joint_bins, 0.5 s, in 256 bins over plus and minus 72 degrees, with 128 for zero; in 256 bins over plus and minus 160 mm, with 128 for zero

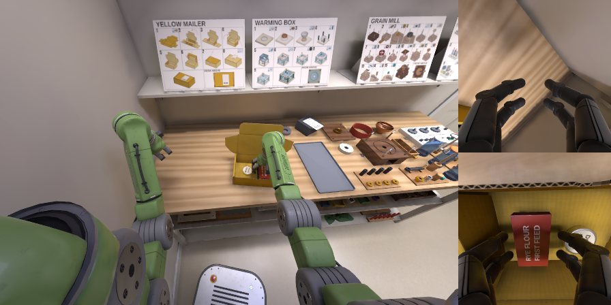R joints -12 18 50 31 35 -111 -47, 629 -84 37, 12 1 -99, -9 100 0, 80, tips 19 -50 146, 18 46 146, -18 46 147, -18 -46 146. L joints 25 -16 75 80 55 -139 -96, 513 390 240, 46 19 -87, 47 78 42, 30, tips 18 23 146, 18 -23 146, -18 -24 146, -18 23 147. Torso joints 746. Base. Head 10 48. Camera 111 15 731, 66 12 -75, 18 -98 0

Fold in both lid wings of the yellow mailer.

128 123 149 127 140 107 140 154 128 130 129 128 128 128 128 128 128 128 128 128 128 128 128 128 128 128 128 61 128 128 128 128 128 128 128 128 128 128 128 128 128 128 128 128 128 128
